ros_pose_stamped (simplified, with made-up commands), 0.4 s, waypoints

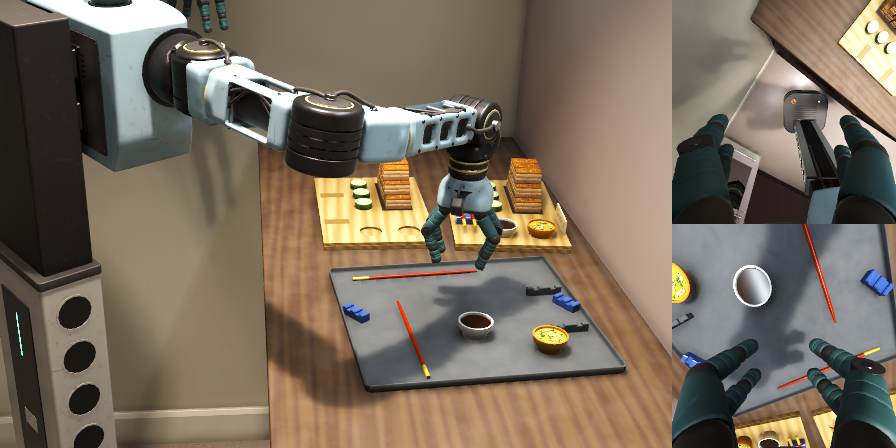R 365 -492 98, -1 0 -100, -55 83 1, 52, tips 19 -34 131, 19 34 131, -19 34 131, -19 -34 131. L 348 218 336, 0 0 -100, 0 -100 0, 112, tips 19 66 131, 19 -66 131, -19 -66 131, -19 66 131. Base. Camera -676 -1403 789, 59 69 -43, 76 -65 2
right_pose: {position: {x: 0.3651, y: -0.4915, z: 0.0981}, orientation: {x: 0.288, y: -0.958, z: -0.003, w: 0.006}}
right_gripper: {position: 0.0522}
right_thumb: {thumb_x: 0.0186, thumb_y: -0.0343, thumb_z: 0.1310}
right_index: {index_x: 0.0186, index_y: 0.0341, index_z: 0.1307}
right_middle: {middle_x: -0.0186, middle_y: 0.0342, middle_z: 0.1310}
right_ring: {ring_x: -0.0186, ring_y: -0.0342, ring_z: 0.1311}
left_pose: {position: {x: 0.3485, y: 0.2178, z: 0.3357}, orientation: {x: 1.000, y: 0.001, z: -0.001, w: 0.001}}
left_gripper: {position: 0.1117}
left_thumb: {thumb_x: 0.0186, thumb_y: 0.0661, thumb_z: 0.1310}
left_index: {index_x: 0.0186, index_y: -0.0661, index_z: 0.1310}
left_middle: {middle_x: -0.0186, middle_y: -0.0661, middle_z: 0.1310}
left_ring: {ring_x: -0.0186, ring_y: 0.0661, ring_z: 0.1310}
base: {forward: 0.0000, left: 0.0000, turn_left: 0.000}

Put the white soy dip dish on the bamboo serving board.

right_pose: {position: {x: 0.3223, y: -0.5713, z: 0.0530}, orientation: {x: 0.247, y: -0.969, z: -0.001, w: -0.001}}
right_gripper: {position: 0.0521}
right_thumb: {thumb_x: 0.0186, thumb_y: -0.0342, thumb_z: 0.1310}
right_index: {index_x: 0.0186, index_y: 0.0344, index_z: 0.1303}
right_middle: {middle_x: -0.0186, middle_y: 0.0348, middle_z: 0.1311}
right_ring: {ring_x: -0.0186, ring_y: -0.0348, ring_z: 0.1312}
left_pose: {position: {x: 0.3485, y: 0.2174, z: 0.3357}, orientation: {x: 1.000, y: 0.001, z: 0.000, w: 0.000}}
